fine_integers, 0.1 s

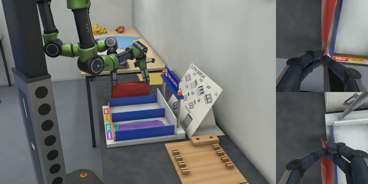R 530 -133 165, 19 -12 -97, -48 -88 2, 0, tips 0 -1 143, 12 18 144, -12 12 146. L 353 -42 164, 1 2 -100, -47 -88 -2, 0, tips 0 9 145, 12 -6 147, -12 -8 147. Base. Camera -484 -1364 795, 56 72 -41, 79 -62 -2
52990,-13253,16455,29570,-7513,3291,0,0,-98,14290,1151,1773,14440,-1152,1151,14577,35271,-4183,16441,-30263,7552,3,0,0,857,14534,1152,-642,14712,-1151,-826,14725,0,0,0

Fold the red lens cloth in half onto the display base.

51887,-15287,15293,29559,-7507,3333,0,0,681,13891,1152,1602,14351,-1151,230,14261,34103,-6296,15295,-30281,7573,-63,0,0,-486,13913,1152,555,14153,-1151,440,14173,-11,-9,-1
